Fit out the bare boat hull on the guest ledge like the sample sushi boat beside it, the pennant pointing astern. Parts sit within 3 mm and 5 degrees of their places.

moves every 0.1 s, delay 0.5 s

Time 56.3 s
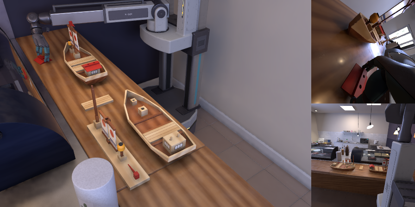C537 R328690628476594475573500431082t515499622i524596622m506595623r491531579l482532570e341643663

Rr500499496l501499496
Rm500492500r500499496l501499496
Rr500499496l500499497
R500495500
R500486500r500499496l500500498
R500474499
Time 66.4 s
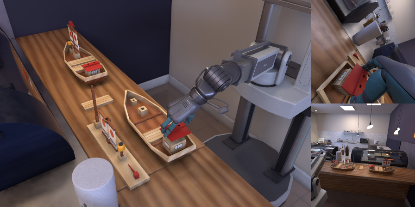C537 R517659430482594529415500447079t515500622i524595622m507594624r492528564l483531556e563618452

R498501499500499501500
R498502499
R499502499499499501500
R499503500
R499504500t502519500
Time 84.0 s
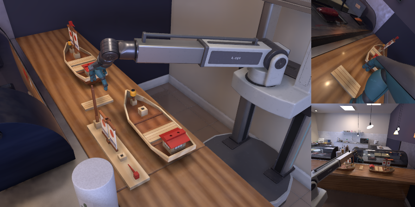C537 R433665513502600501438500578088t515496622i524598621m506599623r492532578l482532570e479618499

hold
hold
hold
hold
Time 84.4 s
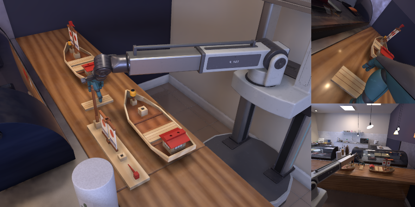C537 R429682515501600500446501584088t515496622i524598621m506599623r492532578l482532570e471633499

hold
R500500499
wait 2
R500501499t500499500m500501500
R500508500500500501500t500503500i500496501m500497500
R499515500500500502500t500506500i500493502m500494500
R499518500t500510500i500490502m500490500
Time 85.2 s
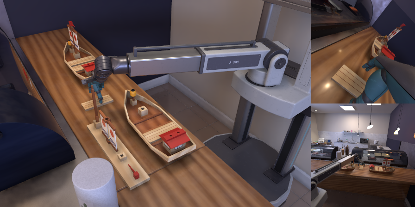C537 R429682515501600500446500584088t515496622i524598621m506599623r492532578l482532570e471635499

R500516500t500511500i500489502m500489500
R500510500t500510500i500489501m500489500
Rt500509500i500489500m500489500
Rt500507500m500494500
Rt500506500i500500499m500495500
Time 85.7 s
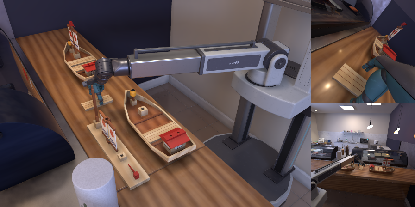C537 R429685515499600500446500584084t515498622i524595622m506597623r492532578l482532570e472638499

Rt500498500i500502500m500498499
Rt501504499i499497500m500495499r500499497l501499498
Rt501511498i499493500m500491498r500499496l501499496
Rt501515498i499492500l502499496
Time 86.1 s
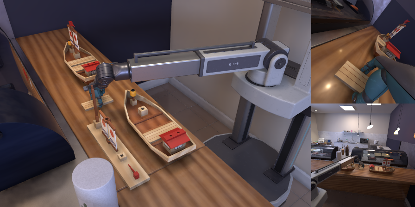C537 R429690515499600500446499584058t515510622i524582623m506584623r492532578l482532570e472642499

Rt501517497i499489499m500487498r500499496l502500496
Rt500518497r500499496l502500496
Rr500499496l501499496
Ri500490499r500499496l501499496
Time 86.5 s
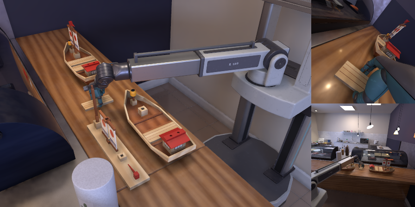C537 R429690515499600500446500584055t515511622i524581623m506580623r492532578l482532570e472642499

R500498500r500499496l500499496
R500490500
R499480500i499491499m500489497r500499496l500500497
R499466500t500517497m500490498r500499496
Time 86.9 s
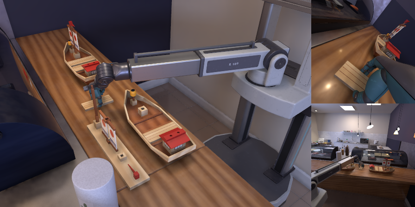C537 R429690515499600500446500584051t515512622i523578623m506578623r492530573l484531564e472642499

R500456500t500516497i499492500r500500496
R504451497r500500496l500501499
R508451493t501515497
R518457485i499492499
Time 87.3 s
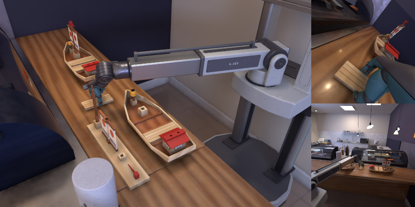C537 R429687515499600500446500584051t515512623i524578623m506578623r492529569l483530559e472640499

R528465478t501518496i499491499m499489497
R536474473i499490499m499488497
R539480470500500499500i499491499m499489497
R541487469t500516497
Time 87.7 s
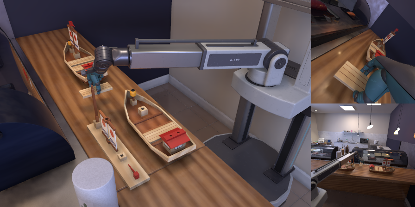C537 R430669514499600500446500584051t515512622i524578623m507578623r492529565l483531557e472626499

R542491469500501499500i500491499
R542496469t500515497
R542499467
R542502467
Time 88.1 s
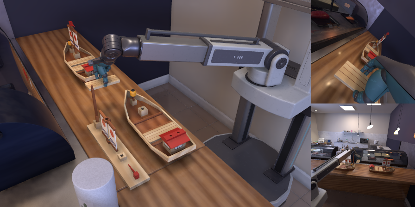C537 R443655504499600500446499584051t515513622i524579623m506578623r492529564l483531556e483612492

R542505468
R541508469
R541512469500501499500
R540518469
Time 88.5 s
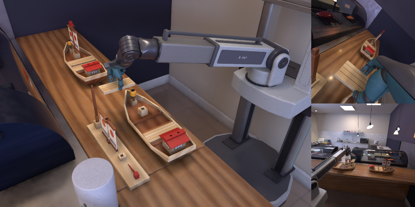C537 R460651491499600500447500585051t515513622i524579623m506578623r492529564l483531556e499609481

R538524471
R531530476
R524533482
R514530489
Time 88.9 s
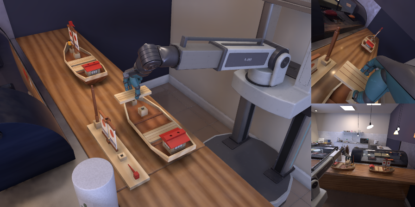C537 R478654477499600500447499585051t515513622i524579623m506578623r492529564l483531556e515610470

R506522496500500499500
R501512499
hold
hold
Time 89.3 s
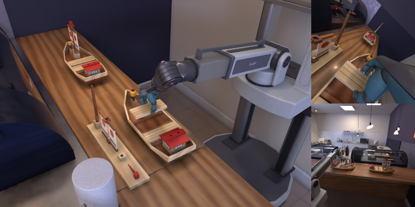C537 R493664466499600500448499585051t515513622i524579623m506578623r492529564l483531556e529619460

hold
hold
hold
hold
